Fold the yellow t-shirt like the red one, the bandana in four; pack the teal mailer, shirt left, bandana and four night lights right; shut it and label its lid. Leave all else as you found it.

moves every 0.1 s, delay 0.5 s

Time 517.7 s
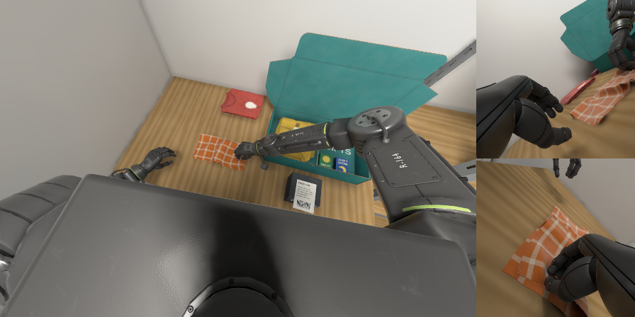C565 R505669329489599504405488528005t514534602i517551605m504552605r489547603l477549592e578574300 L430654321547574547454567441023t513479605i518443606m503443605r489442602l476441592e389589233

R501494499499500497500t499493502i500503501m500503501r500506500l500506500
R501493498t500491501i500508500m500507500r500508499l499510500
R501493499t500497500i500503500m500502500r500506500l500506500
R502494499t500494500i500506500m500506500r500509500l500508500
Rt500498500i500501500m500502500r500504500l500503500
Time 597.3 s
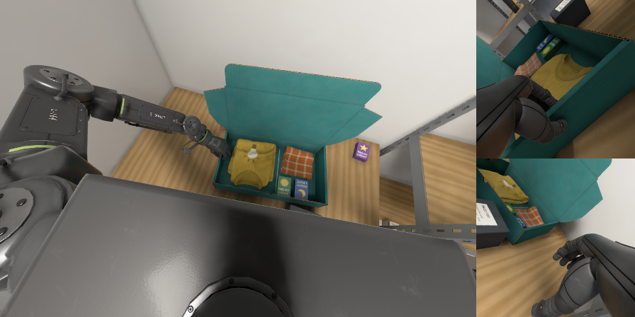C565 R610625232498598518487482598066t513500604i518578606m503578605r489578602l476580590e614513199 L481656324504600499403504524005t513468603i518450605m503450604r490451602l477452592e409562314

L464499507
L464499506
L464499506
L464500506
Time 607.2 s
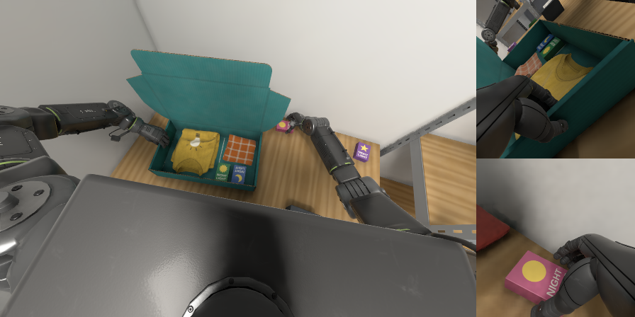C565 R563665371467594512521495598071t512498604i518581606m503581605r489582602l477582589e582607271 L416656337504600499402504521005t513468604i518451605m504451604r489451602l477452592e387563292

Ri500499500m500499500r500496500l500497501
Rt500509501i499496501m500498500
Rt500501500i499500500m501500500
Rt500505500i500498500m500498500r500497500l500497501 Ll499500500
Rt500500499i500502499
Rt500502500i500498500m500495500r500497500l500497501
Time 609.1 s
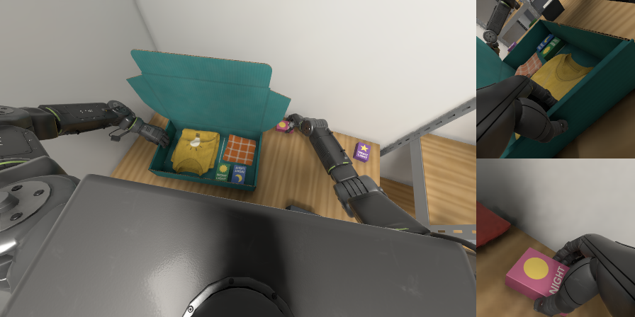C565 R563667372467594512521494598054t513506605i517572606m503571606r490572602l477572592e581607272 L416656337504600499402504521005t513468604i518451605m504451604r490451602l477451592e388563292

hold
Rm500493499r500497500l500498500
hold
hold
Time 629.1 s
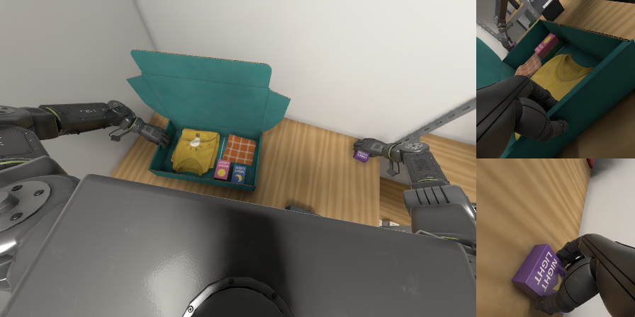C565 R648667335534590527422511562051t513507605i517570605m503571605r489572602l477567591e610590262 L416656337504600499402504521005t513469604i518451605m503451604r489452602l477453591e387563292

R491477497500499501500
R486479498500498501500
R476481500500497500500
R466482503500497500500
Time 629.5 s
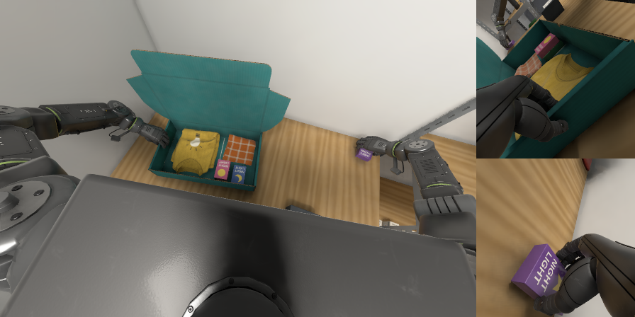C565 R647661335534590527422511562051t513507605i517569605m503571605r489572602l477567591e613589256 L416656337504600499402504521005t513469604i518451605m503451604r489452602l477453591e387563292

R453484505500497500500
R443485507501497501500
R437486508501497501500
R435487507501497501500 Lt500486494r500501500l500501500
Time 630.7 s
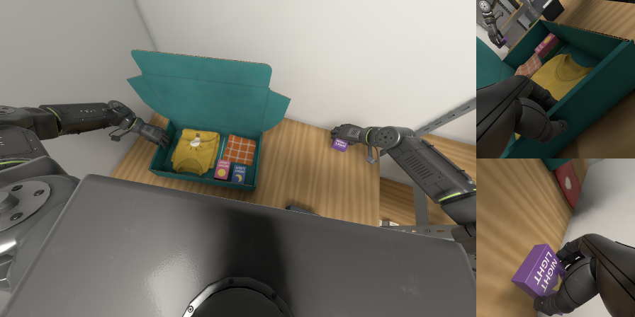C565 R608645339532590529417511555051t513507605i517569605m503570605r489571602l477567591e622581244 L416656337504600499402504521005t513468604i518451605m503451604r489451603l476452592e387563292

R446490482500496501500
R446491481500496501500
R446493480500496501500
R446494480500496500500
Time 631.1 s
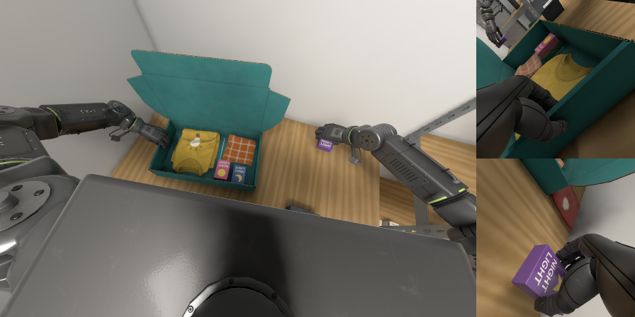C565 R590641336531590531415511551051t512506605i517569605m503571605r489572602l477567591e621582244 L416656337504600499402504521005t513469604i518451605m503451604r490452603l476453591e387563292

R446495480500496500500
R446496481500497500500t501518498r501497500
R445498481500497501500
R443499481500496501500 Lr500502499l502502500
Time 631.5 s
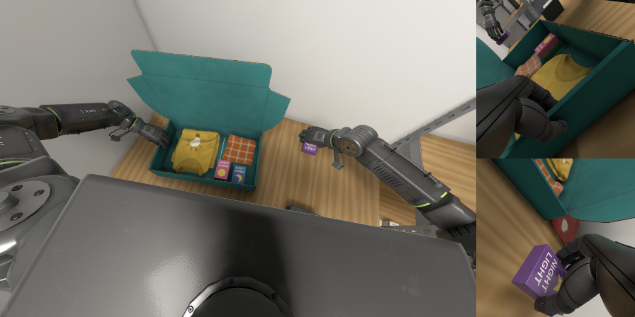C565 R571638330529590532413511548051t512506605i517569605m503571605r489572602l477567591e619586244 L416656337504600499402504521005t513469604i518451605m503451604r490452603l476453591e387563292

R440500480500496501500
R438500480500496500500
R437500480500496500500
R438501480500496500500
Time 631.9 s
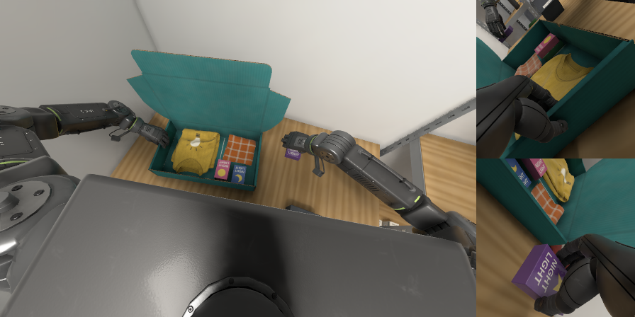C565 R553637324528590533411511544051t513506605i517569605m503571605r490572602l477567591e614592246 L416656337504600499402504521005t513469604i518451605m503451604r490452603l476452591e388563292

R442501480500496501500
R447502481500496501500
R455503483
R464503486501497500500
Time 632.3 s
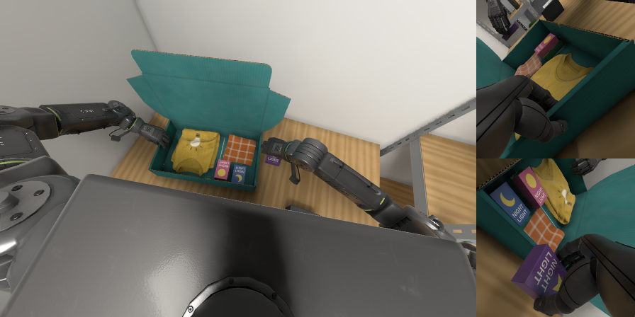C565 R536637319526590534409511541051t513506605i518569605m503570605r490571602l477567591e604602250 L416656337504600499402504521005t513468604i518451605m503451604r489452603l477452592e388563292

R473505489
R481507491500498501500
R487512493500498501500
R492518494
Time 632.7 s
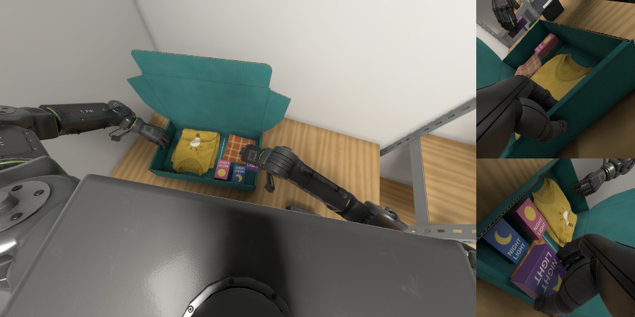C565 R514638312524590535407511536051t513506605i518569605m503570605r490571602l477567591e590611254 L416656337504600499402504521005t513468604i518451605m503451604r489452603l477452592e388563292

R494521496 Ll500502499
R497520497500500500500
R498516497
R499511498
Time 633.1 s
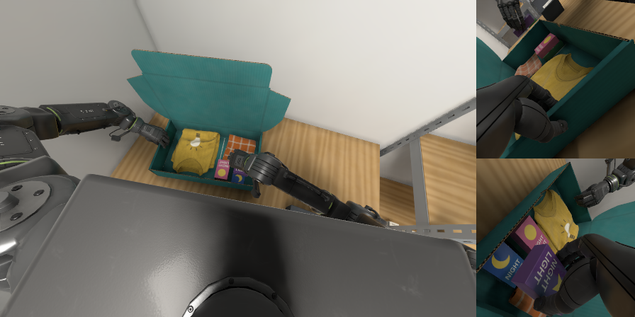C565 R505640308524590536407511534051t513506605i518569605m503570605r490571602l477567591e582615255 L416656337504600499402504521005t513468604i518451605m503451604r489452603l477452592e388563292

R500507498
hold
hold
hold
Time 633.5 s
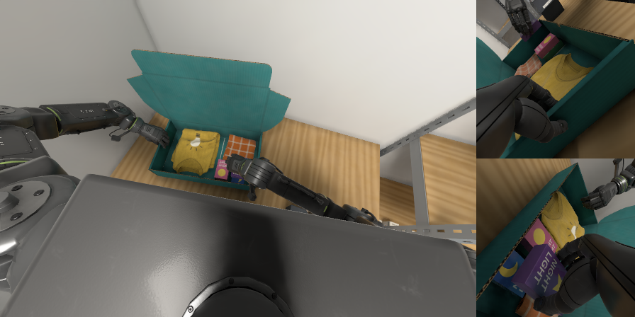C565 R502647307523590536406511533051t513506605i518569605m503570605r490571602l477567591e580616253 L416656337504600499402504521005t513468604i518451605m503451604r489452603l476453592e388563292

hold
R501500499
R501502499
R501504499
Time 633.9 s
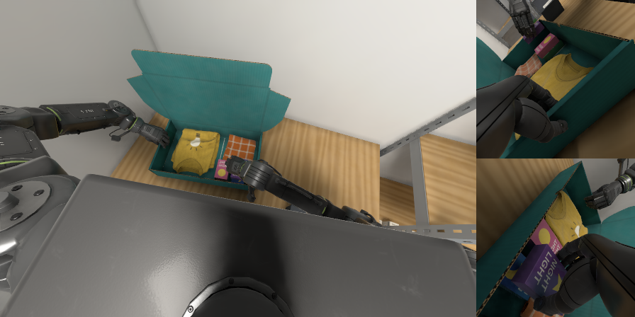C565 R502649307523590536406511533051t513506605i518569605m503570605r490571602l477567591e580616252 L416656338504600499402504521005t513469604i518451605m503451604r489452603l476453592e388563292

R501505499
R502506499
R502506499t499518499m501493499r500498500
R502507498
R502507498
R502507498501499500500
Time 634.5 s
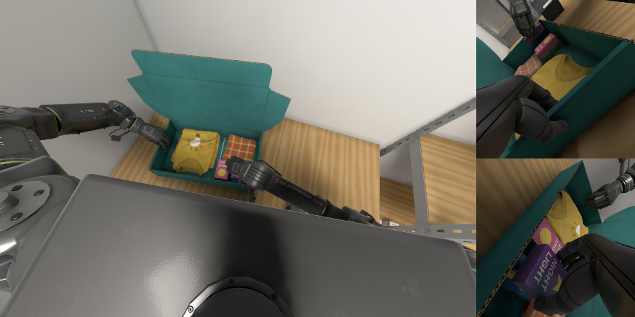C565 R502650307523590536406511533051t513506605i518569605m503570605r490571602l477567591e580616252 L416656337504600499402504521005t513469604i518451605m503451604r489452603l476453592e388563292

R502507499
R501507499e502499503
R501507499e501499503
R501506499
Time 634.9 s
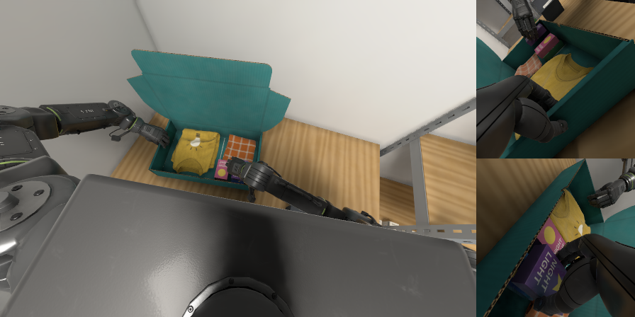C565 R502653307523590536406511533051t513506605i518569606m504570605r490572602l477567591e580616251 L416656337504600499402504521005t513469604i518451605m503451604r489452603l476453592e388563292

R501506499
R501507499
R501507499
R501507498
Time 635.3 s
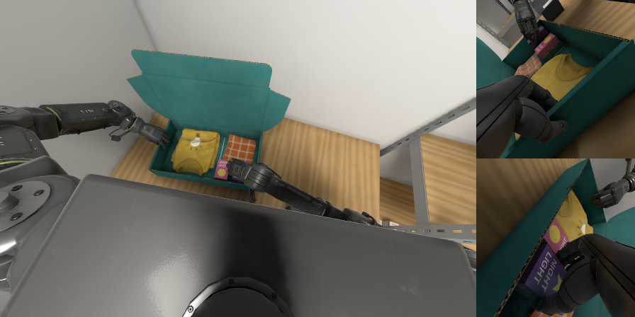C565 R503655307523590537406511533051t513506605i518569606m504570605r490572602l477567591e581616251 L416656338504600499402504521005t513469604i518451605m503451604r489452603l476453592e388563292

R501506498
R501506499
R500506499
R500505499
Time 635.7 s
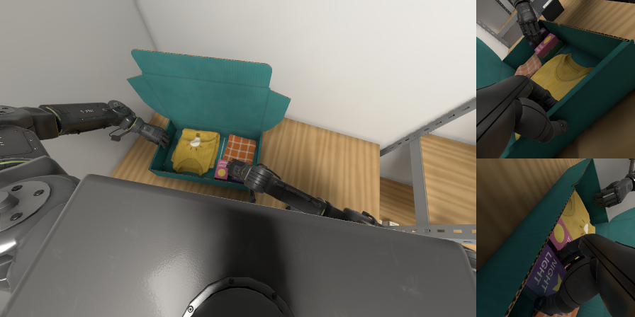C565 R503657307523590537406511533051t513506605i518569606m504570605r490572602l477567591e581616251 L416656338504600499402504521005t513469604i518451605m503451604r489452603l476453592e388563292

hold
hold
R501499499 L501499499
hold
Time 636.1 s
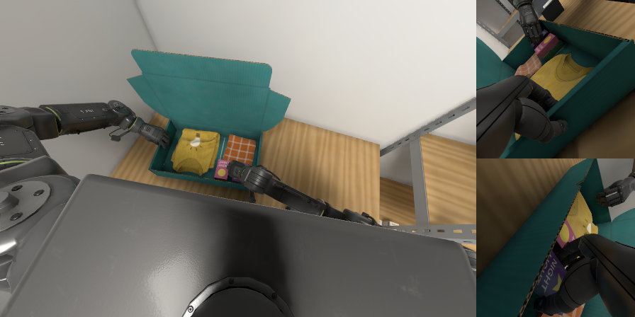C565 R503660307523590537406511533051t513506605i518569606m504570605r490572602l477567591e581616250 L416656338504600499402504521005t513469604i518451605m503451604r489452603l476453592e388563292

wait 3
Rt501518498m500493498
Rt500511499i500495499m500496499r500499500
R502500499t500502500i500499500m500499500r500499500
Rt500499500i500501500m500501500r500501500l500501500
Rt500499500i500501500m500502500r500502500l500502500
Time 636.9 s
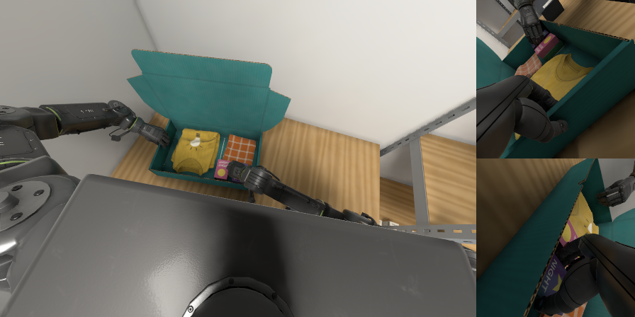C565 R503661307523590537406511533051t513506605i518569605m503570605r490571602l477567591e581617250 L416656338504600499402504521005t513469604i518451605m503451604r489452603l476453591e388563292

R502499499t499499500i500502500m500502500r500503500l500503500
Rt499498500i500502500m500503500r500503500l500503500
Ri500502500
R501500499t500500501
Rt500501500
R501499499
R501498499
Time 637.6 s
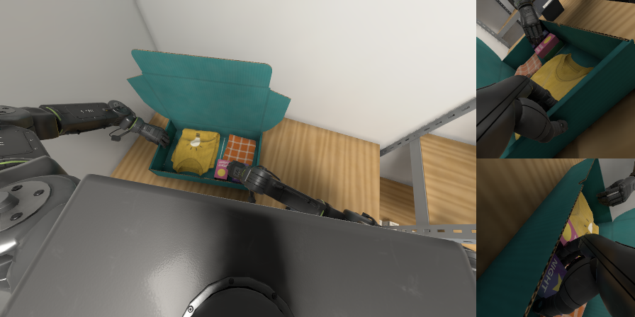C565 R503661307523590537406511533056t513504605i518572605m503573605r490574602l477569591e581616250 L416656338504600499402504521005t513469604i518451605m503451604r489452603l476453591e388563292

R500496499
R500494499i500502500m500501500l500503500
R500490499l500507499
R501487499i500502500
R501483499l500503500
R501481499
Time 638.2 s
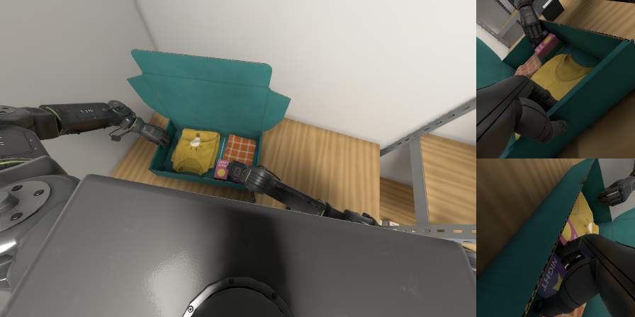C565 R503660307523590537406511533058t513503605i518573605m503575605r490575602l477570591e581616250 L416656338504600499402504521005t513469604i518451605m503451604r489452602l476453591e388563292

R502478499
R503475498
R505472498 L501499498
R507470498 L503499497500500500500
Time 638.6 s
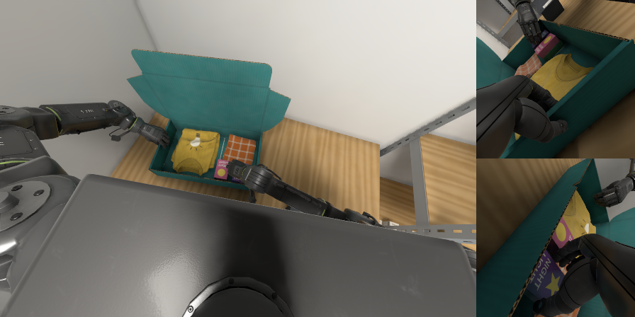C565 R503657307523590537406511533059t513503605i518575605m503575605r490575602l477577591e581616251 L416656338504600499402504521005t513469604i518451605m503451604r489452602l476453591e388563292

R509473498 L505499495500501500500
R511477497i500499500m500499500 L508499493r500501500l501502500
R513482497 L511498491500502500500
R514485497t500501500r500499500l500499500 L514498490500502500500
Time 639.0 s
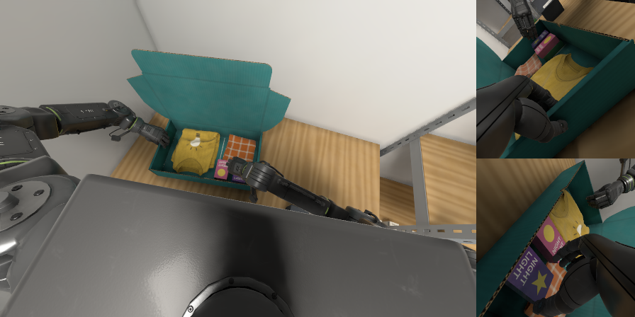C565 R504650307523590537406511533059t513504605i518575605m503575605r490575602l477577591e582615252 L416656338504600499402504521005t513469604i518451605m503451604r489452602l476453591e388563292

R516486498t500503500i500498500m500499500 L517499490500502500500
R518488497t500501500i500499500l500499500 L519499490500502500500
R520489497t500502500i500498500m500499500r500499500 L520499491500502500500
R522490497t500507500i500496500m500497500r500498500l500499501 L521499491i500508497m501503498r501503499l500500499
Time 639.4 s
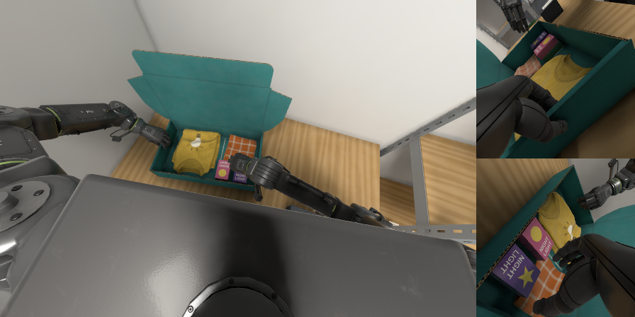C565 R507641306523590537406510533059t513504605i518575605m503575605r490575602l477577591e584614254 L418656336504600499403504522005t513469604i518451605m503451604r489452603l477453592e388562292

R524490498t500501500i500499500m500499500 L521499492
R527491498m500499500 L521499492500501500500
R529492498t500498500i500501500 L521498492
R531493497i500499500m500499500r500499500l500499500 L521499492500502500500r500502499l500499501
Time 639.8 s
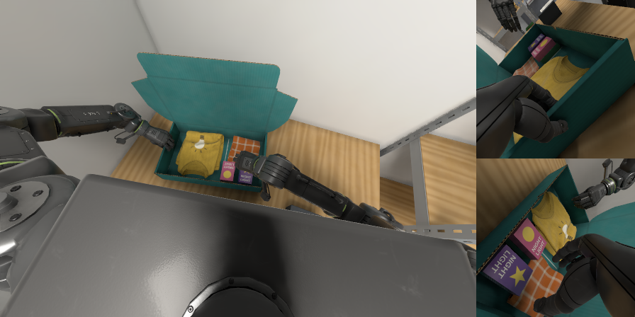C565 R512637306523590537406510532056t513505605i518573605m503574605r490575602l477575591e589612253 L423656333504600499403504525005t513469604i518451605m503451604r489452603l477454592e387562291

R533493497t500504500i500498500l500499500 L521499493
R534494497t500501500i500499500 L521499494
R536495498t500502500i500498500m500499500r500499500l500499500 L521498495
R537497498t500499500i500499500m500498500 L521498495501501499500
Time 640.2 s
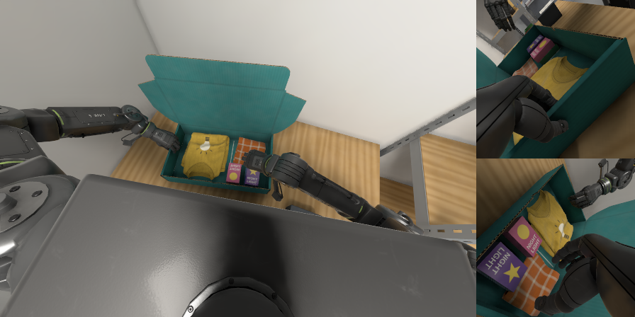C565 R520633306523590537406510533052t513507605i518572605m503572605r490573602l477575592e595609252 L429656331503600499403504526005t514469604i518451605m504452603r490453602l477454591e387562291

R535497498t500500499r500498500 L519499496
R531498497t500499500m500499500 L516499497
R524499498t499500500 L512499498500501500500
R517499498t500500501 L508499499
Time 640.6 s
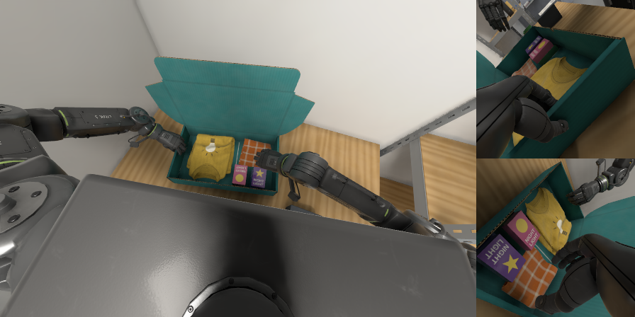C565 R530631305523590537406510533050t513509605i518571605m503572605r490572602l477573592e605602248 L436656329503600499404504527005t514469604i518451605m504452603r490454602l477453592e388562292

R510500499t500501500 L505499499
hold
R502500499
Lm500502500r500501500
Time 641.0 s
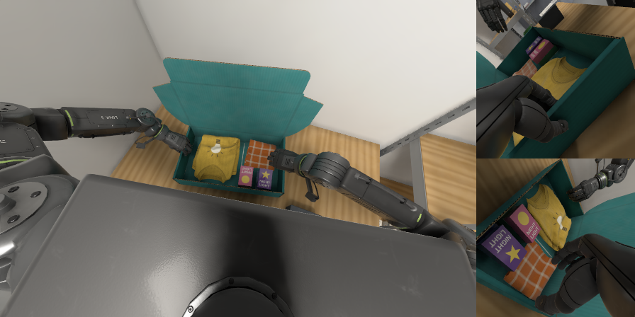C565 R541630305523590537406510532049t513508604i518570605m503570605r490570602l477572592e614593242 L442656328504600499404504528005t514469604i518451605m504452603r490454602l477453592e388562294

hold
Rt500499500
L501499499
R501500500 L502499500 B499500500
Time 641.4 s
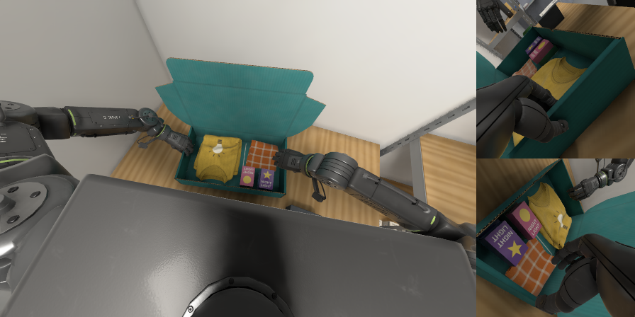C565 R544630305523590537406511533048t512509605i518570605m503570605r490570602l477572592e617589240 L443656328504600499404504529005t514469604i518451605m504452603r490454602l477453592e389562294

R502500501 L503499502 B498501500
R504500502 L504499503 B496502501
R505499504 L505499505 B494502501
R505499506 L505499506 B493502501
R506499507 L506499508 B492503501
R508499508500501500500 L508499510 B491504502
R509500510 L509499512500501500500t499485495i499510497m500503499r500502499l500501500 B489504502
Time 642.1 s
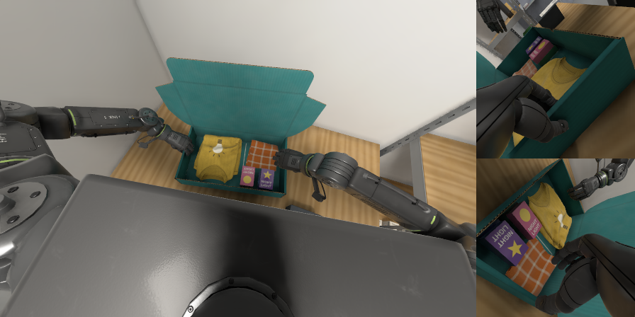C565 R544631305523590537406511533049t512509604i518570605m503570605r490570602l477572592e617589240 L443656328504600499404504529005t514469604i518451605m504452604r490454602l477453592e389562294

R509499511 L509499513 B488504502
R510499512 L510499513 B487505502
R511499513 L512499514 B487506502
R511500513500501500500 L512499516 B486506503
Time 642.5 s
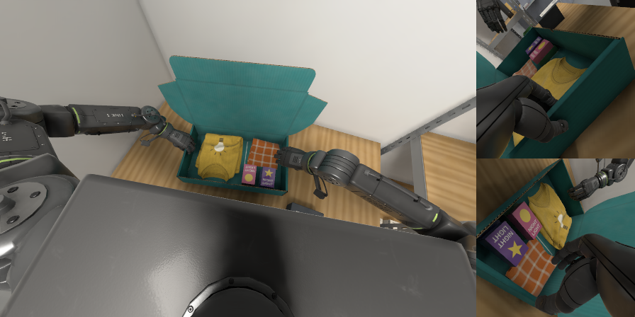C565 R546630307523590537406511533049t512509604i518570605m503570605r490570602l477572592e618588241 L445656331504600499404504529005t514469604i518450605m504452604r490454602l477453592e391563296

R512500514 L512499517 B485505503
R513499515 L513499517501501500500 B484505503
R514499515 L514499517 B484506502
R513499516 L514499518 B484507503
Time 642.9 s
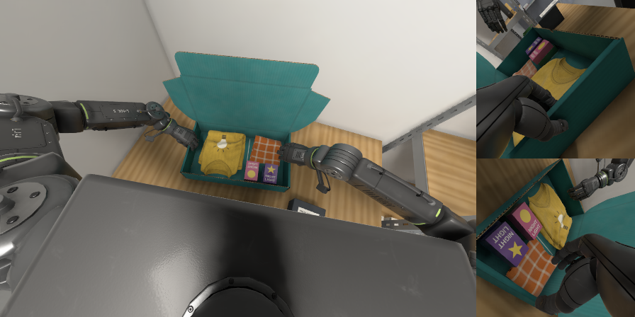C565 R549630311523590536406511533049t512509604i518570605m503570605r490570602l477572592e618587242 L448656335504600499405504530004t514468604i518450606m504451604r489453602l477454592e394564300

R513499516500501500500 L514499519500501500500 B484506503
R513500517 L514499519e521503516 B483506503
R514499516 L514499519 B483506502
R514499515501501500500 L515499518 B484506502
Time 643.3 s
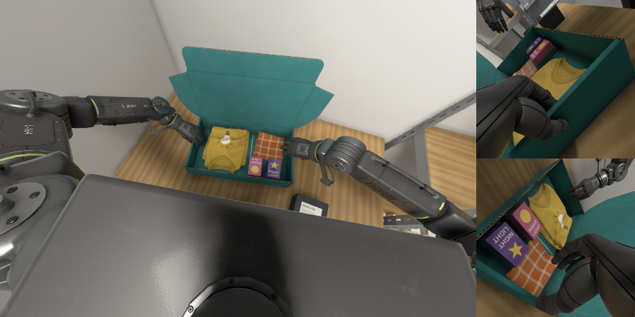C565 R553631316524590536407511534049t512509604i518570605m503570605r490570602l477572592e619586243 L452656341504600499405504530004t514468604i518450606m504451604r489453602l477454592e398566304

R513499515 L514499517 B485506503
R513500515 L514499517501501500500 B485506503
R512500515 L513499516 B485506503
R512499513500501500500 L512499515 B486505502
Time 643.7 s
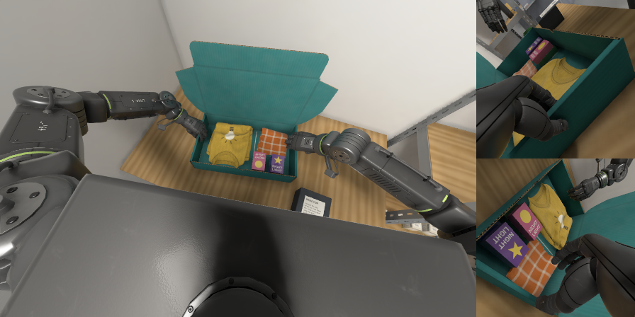C565 R558631322524590536407511535049t512509604i518570605m503570605r490570602l477572592e620585245 L457656348504600498405504531004t514468604i518450606m504451604r489453602l477454592e404568308

R511499512 L512499514 B487505502
R510499511 L511499513 B488504502
R509500510 L510499512t498485494r500501500l500501500 B489504502
R508499509 L509499511500501500500 B491503502
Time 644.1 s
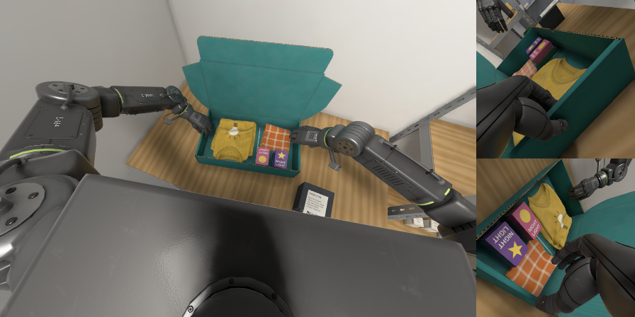C565 R562631327524590536407510535049t512509604i518570605m503570605r490570602l477572592e619584247 L461656354504600498405504531004t514468604i518450606m504451604r489453602l477454592e410569313

R507499508 L508499509 B492503501
R506500507 L507500508 B493503501
R506500505 L506499506 B494503501
R504499503 L504499504 B496502501
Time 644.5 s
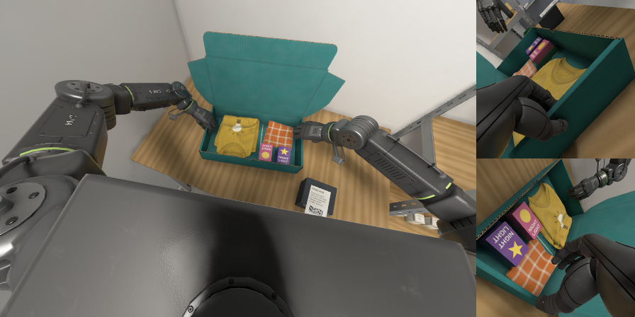C565 R566631332524590536407510536049t512509604i518570605m503570605r490570602l477572592e619583249 L465656359504600499405504532004t514468604i518450606m504451604r489453602l477454592e416571315

L503499502
Li499511496r500502499
R501500500
hold
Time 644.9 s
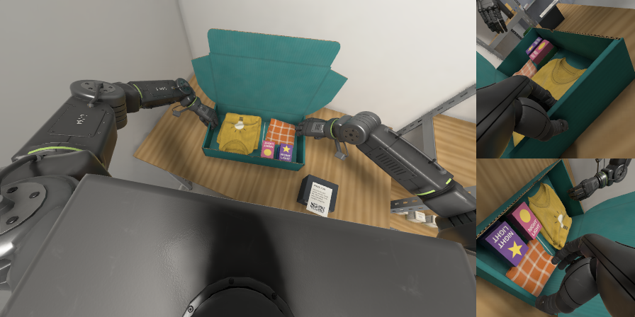C565 R568631335524590536407510536049t512509604i518570605m503570605r490570602l477572592e619583250 L468656363504600498406504533004t513468604i518450606m504451604r489453603l476455592e421572317

hold
hold
Lt499492497i500506498m500502499r500501500
Lt500499500i500501500m500501500r500501500
